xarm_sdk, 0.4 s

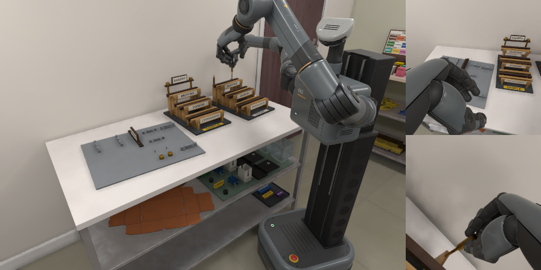R 132 -908 243, 5 -9 -100, 56 -83 10, 3, tips 16 37 123, 24 57 125, 6 56 125, -13 52 121. L 467 -4 522, -40 -34 -85, -76 64 10, 29, tips 17 -24 123, 26 -70 125, 6 -70 124, -15 -70 121. Base. Camera 820 896 728, -21 -85 -48, -97 26 -3
right.set_servo_cartesian([132.3, -908.3, 242.6, 174.4, 0.6, 33.9])
right.set_gripper_position(29)
right.move_thumb(16.3, 37.0, 123.3)
right.move_index(24.4, 57.4, 124.6)
right.move_middle(5.6, 56.1, 124.9)
right.move_ring(-13.0, 51.7, 121.1)
left.set_servo_cartesian([466.5, -3.7, 522.0, 173.2, -31.1, -126.6])
left.set_gripper_position(260)
left.move_thumb(16.8, -23.8, 123.3)
left.move_index(25.6, -69.7, 124.8)
left.move_middle(5.6, -69.7, 124.3)
left.move_ring(-14.7, -70.3, 120.9)
base.move(0.0, 0.0, 0.0)

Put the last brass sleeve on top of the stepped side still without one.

right.set_servo_cartesian([132.4, -907.8, 198.9, 174.5, 0.6, 33.9])
right.set_gripper_position(0)
right.move_thumb(17.4, 43.9, 121.2)
right.move_index(24.5, 54.2, 123.4)
right.move_middle(5.6, 53.5, 123.6)
right.move_ring(-13.4, 51.8, 121.1)
left.set_gripper_position(257)
left.move_thumb(16.8, -23.6, 123.3)
left.move_index(25.2, -69.0, 124.8)
left.move_ring(-14.3, -70.7, 120.9)
